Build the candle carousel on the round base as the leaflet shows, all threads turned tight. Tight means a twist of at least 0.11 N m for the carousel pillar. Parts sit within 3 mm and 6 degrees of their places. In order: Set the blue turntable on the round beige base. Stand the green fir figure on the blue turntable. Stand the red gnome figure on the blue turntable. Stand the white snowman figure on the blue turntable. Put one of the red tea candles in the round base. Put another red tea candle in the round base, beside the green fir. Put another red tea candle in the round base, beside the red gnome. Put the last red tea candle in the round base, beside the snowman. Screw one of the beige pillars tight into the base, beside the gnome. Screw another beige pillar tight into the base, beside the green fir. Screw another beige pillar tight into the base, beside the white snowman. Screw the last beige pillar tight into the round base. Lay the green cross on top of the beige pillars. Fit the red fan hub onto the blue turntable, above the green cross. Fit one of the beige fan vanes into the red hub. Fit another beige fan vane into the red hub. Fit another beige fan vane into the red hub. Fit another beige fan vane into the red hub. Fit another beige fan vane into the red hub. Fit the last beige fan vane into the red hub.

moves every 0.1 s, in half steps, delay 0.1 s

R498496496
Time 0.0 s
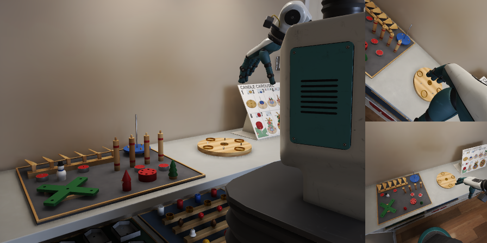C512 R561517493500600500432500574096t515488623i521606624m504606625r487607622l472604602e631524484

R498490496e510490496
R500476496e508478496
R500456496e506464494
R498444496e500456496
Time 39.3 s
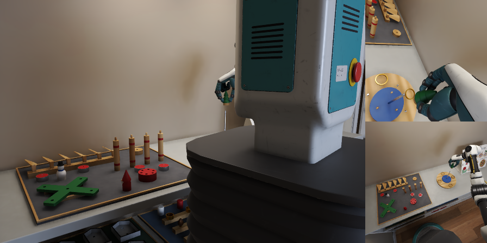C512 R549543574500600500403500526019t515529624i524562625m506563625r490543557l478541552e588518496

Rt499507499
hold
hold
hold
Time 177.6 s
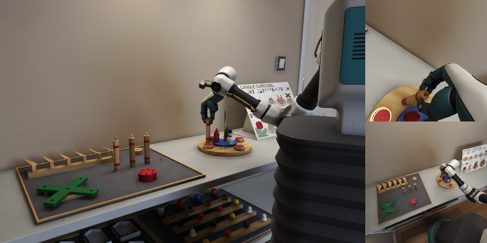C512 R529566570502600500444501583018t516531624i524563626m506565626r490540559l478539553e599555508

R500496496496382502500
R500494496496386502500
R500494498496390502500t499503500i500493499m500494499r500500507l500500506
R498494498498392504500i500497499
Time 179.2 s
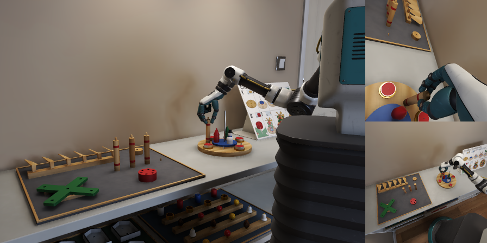C512 R529566569502600499401502512013t515534624i524560626m506562625r490540559l479540553e614541527

R500496498502612500500t501509497i499494498m500495498r500501498l500501498
R500496498502616500500
R500496498504616498500
R500496496502618498500m500496499r500501499
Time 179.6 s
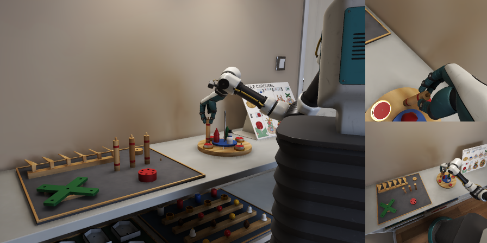C512 R529566570500600499437501578012t515534624i524559626m506562625r490541557l478541551e607552515

R500496496502620498500
R500496496502622496500
R500496496502622496500
R502494496502580496500t501504499i499497499m500497499
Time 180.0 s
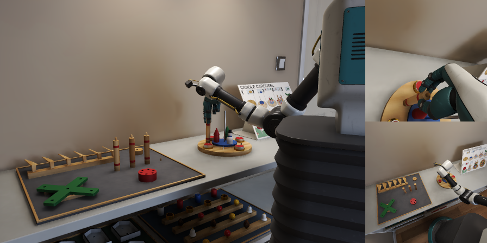C512 R528566570500600499514501599012t515534624i525560626m506562626r490542556l478541551e585554501

R504496496500492498500t500501500i500499500m500499500
R504496496498418498500t500498500i500502500m500502500
R506496496498384500500t500497500i500503500m500503500
R504496496498378500500m500503500
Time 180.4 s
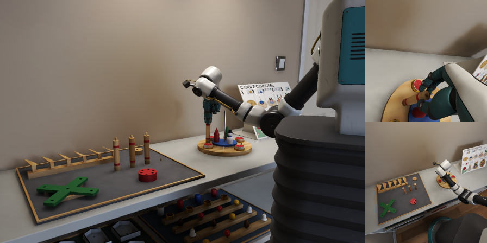C512 R529566570502600499503500600015t516532624i525562626m506563626r490542556l478541551e582553501

R500496498498378500500m500501500
R498496498498380502500
R498496496498382502500
R500496496498384502500i499502500r500500503l500499501
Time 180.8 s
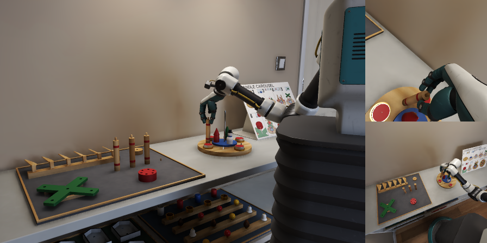C512 R529566570502600500429502571019t515531624i525563626m506565626r490542556l478541551e604553512

R502494496496388502500t500499500r500499504l501498505
R502496498496392502500t500503500i499493499m500494499r500498509l501498508
R500494498496392502500i500493499
R498494498496394502500t500504500i500493499m500499499
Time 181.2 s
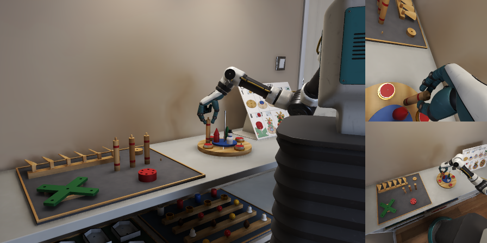C512 R529567570503600500400503503015t515532624i524561626m506563626r490540563l479539558e615542526

R500494498498442502500t499500500i500499500m500499500
R500494496500522502500t500505499i499498499m500497499r500500499l500500499
R502496496502582500500t500510497i499497499m500495499r500500497l500500497
R502494496502602502500t500509498i499497499m500497499l501500497
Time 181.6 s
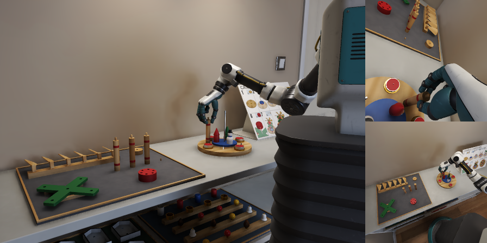C512 R529567570502600500401502484013t515532624i524559625m506562625r490540565l479539559e610538529

R500496496502606502500t501508498i499496499m500496498r500500497
R500496496502610500500t502507498m500495498r500500497l501501498
R500496496502614500500l500500498
R500496498502616500500r500500497l500500498
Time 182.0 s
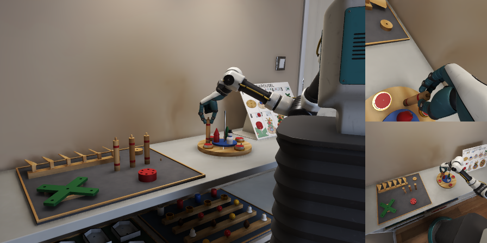C512 R529566569501600500416501554012t515534624i524560626m506562626r490540561l479540555e613547521

R500496498502618498500i499495498l500500498
R500496496502620498500r500501497l500501498
R500496496502620498500
R502496496502620496500
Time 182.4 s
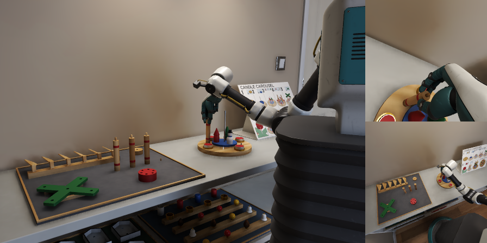C512 R528567570500600499481501598012t516533624i524560625m506562626r490541558l479540553e594555505

R502496496500616496500t500505498i499496499m500496498r500501499l500501499
R502494494500548498500t500502499i499498499m500498499
R502494496500458498500t500499500i500501500m500501500r500500501l500500501
R504496496500398500500t500497500i500503500m500503500r500499501l500499501
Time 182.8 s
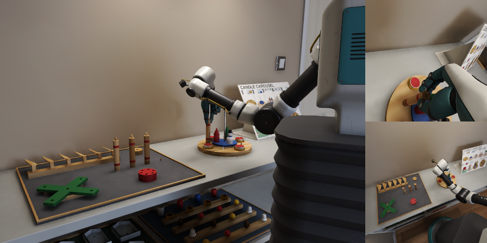C512 R528567570501600499532500595013t516533624i524561625m506562625r490542557l478541552e577550500

R504496496500380500500
R502496496498376500500
R500496498498378500500
R498496498498380502500
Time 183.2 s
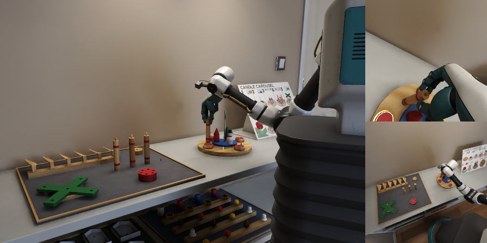C512 R529566570502600500455501589019t516530624i524564626m506565625r490540558l478540553e595555506

R500496496498382502500
R500494496496384502500i500501500r500500502l501500501
R500494496496388502500l500500502
R498494498496392502500t499503501i499494500m500495500r500500508l501499507
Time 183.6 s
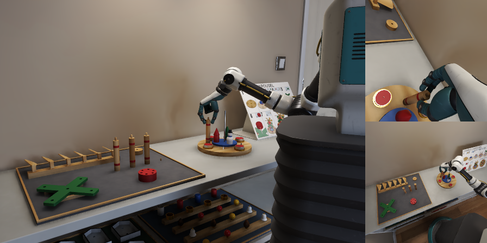C512 R529567570503600500405503531019t516530624i524564626m506565625r491540559l479540553e613546522

R498494498498394502500i499494500
R498494498498398504500t499504501i500494500m500494500
R500494496498432504500t500501499i500497499m500499499l500500501
Rt500506498i499496499m500498499r500500499l500500499
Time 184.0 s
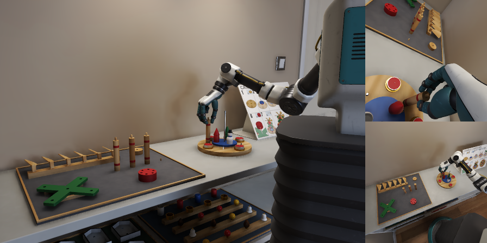C512 R529567570502600501405502470014t515531625i524560626m506561626r491540566l479539560e608538529

R502494496t501511496i499495498m500497498r500500497l500500497
Rt500510498i499496499
Rt500507498i499497499m500497499r500500497l501500497
R500494498500522500500r499500497
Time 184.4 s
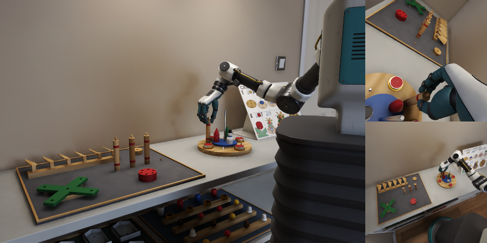C512 R529566570501600500409501458013t515533624i524559626m506562625r491540564l479539557e605536530

R500496498500560498500l500500498
R502496496502592498500i500497499r500500497l500500498
R502496496502604500500
R500496496502606502500t501508498m500496498r500501498l500501498
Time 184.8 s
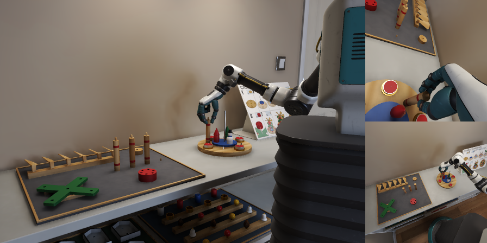C512 R529566570502600500400502500013t515533624i524559626m507562626r490540560l479539555e612539528

R500496498502610500500i499496499m499494498r500501498
R500496498502612500500t502508498l500501498
R500496498502616498500i499495498r500501498
R500496498502616498500l500501499
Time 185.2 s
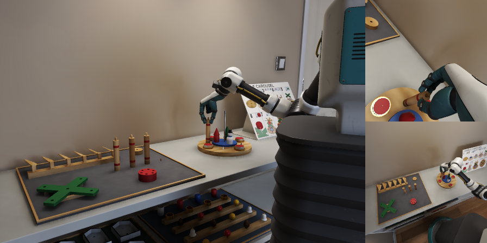C512 R529566570501600499427501568012t515533624i524559626m506562626r490541558l478540552e610550517

R500496498502620498500l500501499
R500496498502620498500r499501499
R500496498502622496500
R502496496502620496500t500508498i498496499m500496498
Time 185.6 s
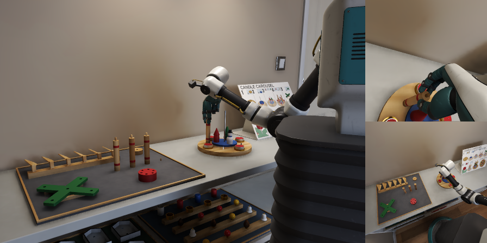C512 R528566570500600499489501599012t516533624i525559625m506561626r490542557l478541551e589555503

R502494496502556496500t501504499i499498499m500498499
R502496496500466498500t503500500i500501500m500501500r501500500
R504496496498402500500t502497500i500502500m500502500
R504496496500380502500t501497500i500503500m500503500
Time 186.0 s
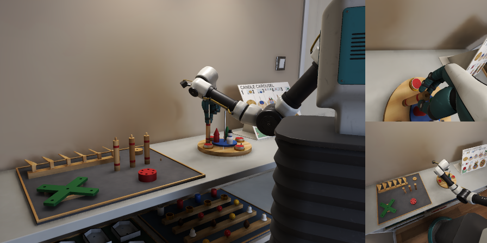C512 R528566570502600499516501599014t515532624i525560626m506562626r490542556l478541551e579551500

R502496498500380502500m500503500
R500496496498380500500
R500496496498382500500
R500496496498384502500
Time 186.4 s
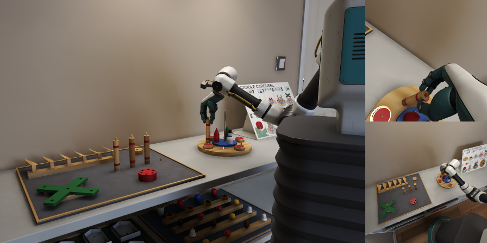C512 R529566570502600500440502580019t515530624i525563626m506565626r491542557l478541551e600554509

R500496496496384502500
R500494498496388502500i500502500r500499501l500500501
R500494498496392502500t500505500i499494500m501494500r499498510l501498508
R500494500496392502500i499494500
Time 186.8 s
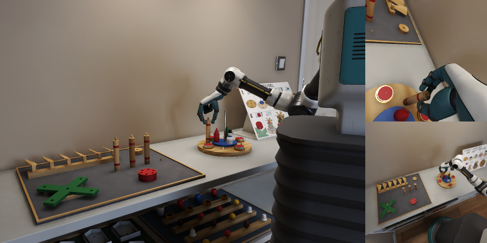C512 R529567570503600500401503516020t515530624i524564626m506565626r491542557l478541552e614544524

R500494498496396504500i499494500m500494500
R500494496498430504500t500501500i499497499m500498499
R500494496498470502500t500506498i499496498m500496498r500500499
Rt499511496i499495498m500496497r500500497l500500497
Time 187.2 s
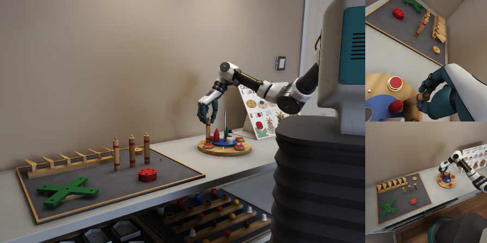C512 R529567570501600500408501461014t516531625i524559626m506561626r490540566l479539559e606537530

hold
Rt499510497r500500497
R500494498502518500500m500495498r500500497l501501498
R500494498502556500500t499509498l501501498
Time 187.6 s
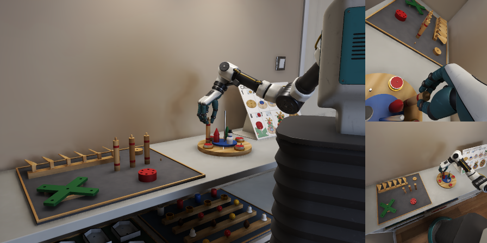C512 R529567570502600499409501459013t516533624i524559626m506561625r490540563l479539556e605536530

R502494498502588500500r500500497l501501498
R502494496502604500500t500507498i500498499m500496499l500500498
R500496496502606500500t502506498r500501497l500500498
R500496496502610500500m499494498l500501499
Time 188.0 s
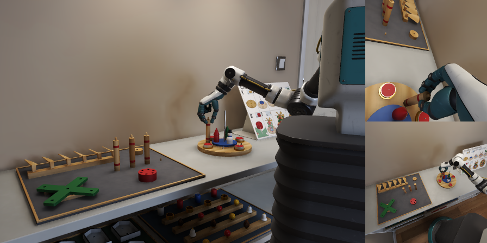C512 R529566570502600500401502516012t513533624i524558625m507563626r490540560l479540554e615541527

R500496498502612500500t503507498m499492497l500501499
R502498498502616498500t502507498i499498499r500501499
R500498498502618498500r500501499l500500499
R502498498502618498500i499497499m499491496r500501498
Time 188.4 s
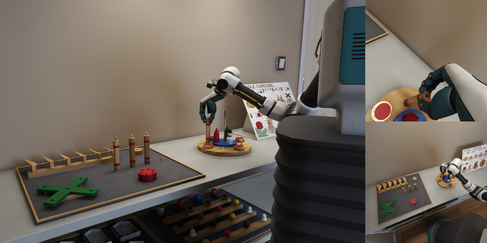C512 R528566570501600499440501580012t515534624i524558625m506563626r490542558l478541552e606552514

R502498498502620496500
R504498498502622496500m500492497r500501499
R504498496502620496500m500492497
R504496496502564496500t501503500i499499500m500496499
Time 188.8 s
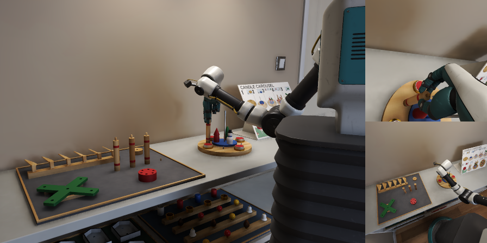C512 R528566570500600499518501598011t514534624i524558625m506563626r490542556l478541551e584553501

R504498496500476496500t501500500i499500500m499500500r500499500
R506498496498406498500t500498500i500502500m500502500
R508498496498380500500t500496500i500504500m500505500
R504496496498378500500t499491500i500509500m500508500r500499502l500499501
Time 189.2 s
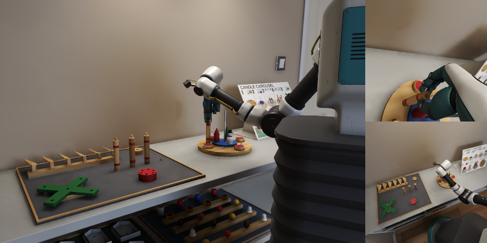C512 R529566570501600499499501600016t516532624i524562626m506564626r490542556l478541551e583553501

R500498498498380500500i500510499m500506499r500499504l501497503
R498496498498380500500m500503499l501499505
R500496498498380502500i500502500r500499506l500499504
R502496496498384502500l500499503
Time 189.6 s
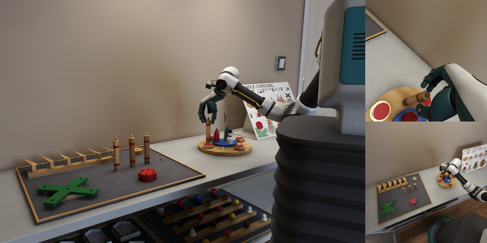C512 R529566570503600500427502568032t515524624i524572625m506571625r490541560l479539555e605553513

R502494496498386502500r500500504l500500502
R502494496500400502500r500500502l501500502
R500494496510436502500r500500502
R500496494520474501500l500500502
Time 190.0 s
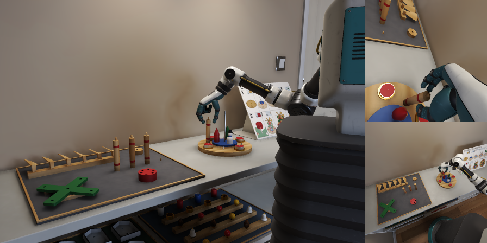C512 R529566570502600502400502504032t515523624i524571625m506571625r490540565l479539558e614542526

R500498492532494502500
R502500492538500502500
R502502490540502502500
R500502490540502500500
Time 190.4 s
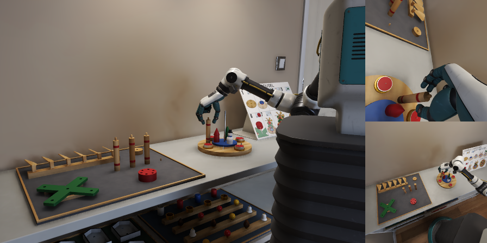C512 R529567570501597523400501499032t515523624i524571625m506571625r490540566l478539560e617545523

R500502490540502500500
R500502492540502500500
R500502492542502500500
R500502492540502500500
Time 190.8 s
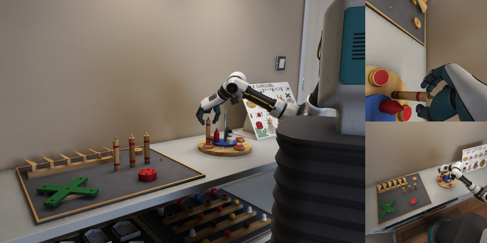C512 R529567569501587549400500501032t515523624i524571625m506571625r490540566l478539560e617553514

R502502492534502500500
R502500494526500501500
R500500496516500499500
hold
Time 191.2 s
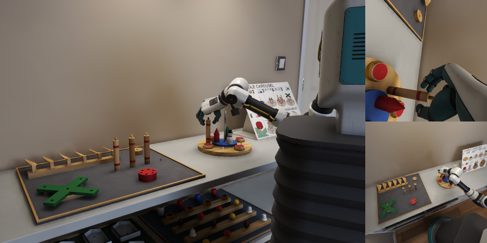C512 R529568569501575566400500501032t515523624i524571625m506571625r490540566l478539560e616560503

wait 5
R500498496
hold
R500498498
hold
hold
Ri500499500m500499500
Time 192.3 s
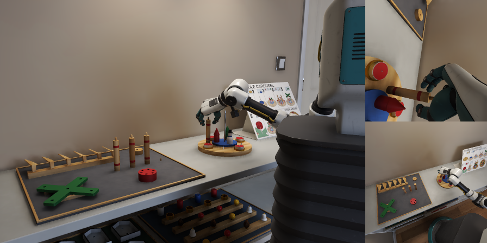C512 R529568569501574567400500502032t515523624i524571625m506571625r490540566l478539560e615560502

Rt501503500i500498500m500498500l500500499
R500498498t501511498i499495499m500495498r500500498l501501498
Rt500504500i500495500m500495500r499500500l501500500
Rt500502500i500496500
Rt500500501i500497500m500497501r500500501l500500501
Rt500502501i500496500m500496500
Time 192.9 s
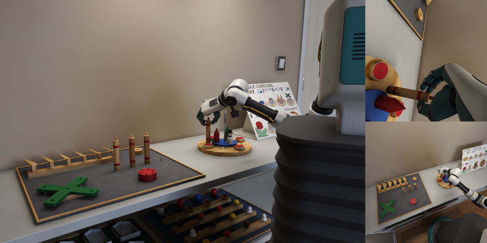C512 R529568569501574567400500502021t515529624i524565625m506566625r490540566l479539559e615560502

Ri500496500m500495500
Rt500504500i500496500m500495500
Rt500505500i500501500m501500500
Rt500506498i499498499m500497498
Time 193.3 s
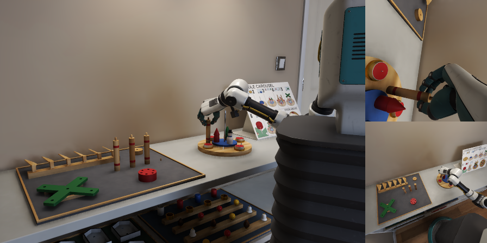C512 R529568569501574567400500502015t515531625i524562625m506562626r490540566l479539560e615560502

Rt501517494i499492497m500491496r500500498l500500498
Rt503527488i498485495m499485493r500500497
R498496498t503529487i498484494m499484492r500500497l501500497
R498496498500502500500i497485495m499485493r500500497
R498496498500514500500r500500497l501501498
R496496498500526500500r500500497l500500498
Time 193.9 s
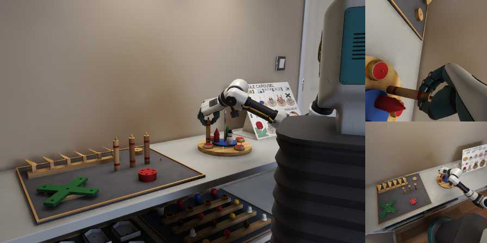C512 R529568569502574567400500502012t515534624i524560625m506561625r490540563l479539557e615560501

R494496498500536500500r500500497l500500498
R494496498500542500500
R494496498500544500500t505529487r500501497l500501498
R494494500502544500500
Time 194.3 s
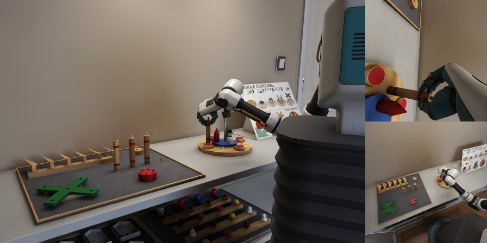C512 R529568569516575564403500524012t514533624i523559625m506561625r490540560l479540554e605563495

R496494500502542500500
R496494500502542498500i498488495r499501499l500501498
R496494500500544498500
R496494500500544498500
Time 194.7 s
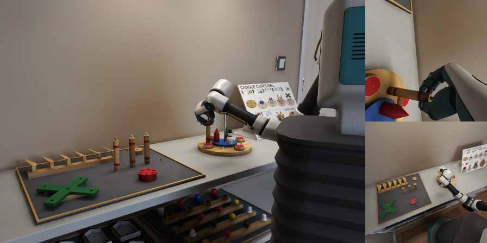C512 R528568569533575557414500550012t513533624i524559624m506560625r490541557l478541552e593562490

R496494498502540500500t508530487r500501499
R498494498502538500500
R498496500502534500500
R500496500500530498500i498490496m499483492r500501499
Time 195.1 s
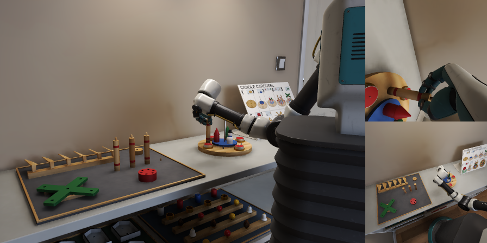C512 R528568569548575546431500572011t514534624i524558624m506562625r490542556l478541551e583558489

R500496500500518500500
Rt500518493i499493498m500485493r500501500
Rt498503499i500498500m501495498r500500501
Rt498496501i500502500m501501500r500499500
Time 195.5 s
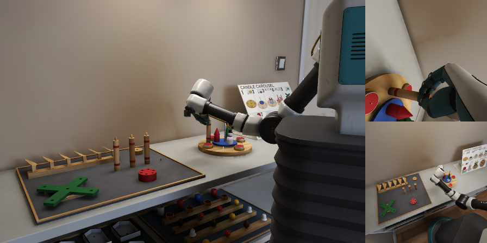C512 R527568569554575539441500581004t520540622i523556623m505563626r490543556l478541551e578556489

Rt497493501i500505500m500503500
R504498498t497492501i500507500m500505499
Rt496486501i500511501m500507499r500499504l500500503
Rt497489501i500509501m500504499l500499503
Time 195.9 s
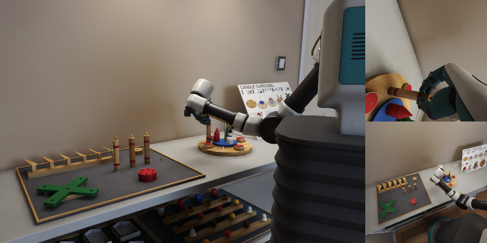C512 R528568569554575539442500581014t519534623i523560624m506566626r490542556l478541551e578556489

Rt498493501i500505501r500499507l501498506
Ri500502501m500499500l500499503
Rt499500500r500500504l500500503
Rr500500502l500500502
